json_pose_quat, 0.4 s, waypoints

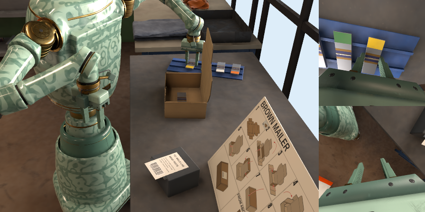R 349 -300 161, 0 -1 -100, 100 0 0, 50. L 316 498 26, 0 -1 -100, -98 -21 0, 40. Base. Camera 972 -937 794, -43 72 -55, 86 51 0
{"right": {"position": [0.349, -0.300, 0.161], "rotation": [0.006, 0.707, 0.707, -0.003], "gripper": 0.050}, "left": {"position": [0.316, 0.498, 0.026], "rotation": [0.003, 0.779, -0.627, 0.003], "gripper": 0.040}, "base": [0.000, 0.000, 0.000]}

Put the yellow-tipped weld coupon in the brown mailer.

{"left": {"position": [0.316, 0.498, 0.062], "gripper": 0.029}}
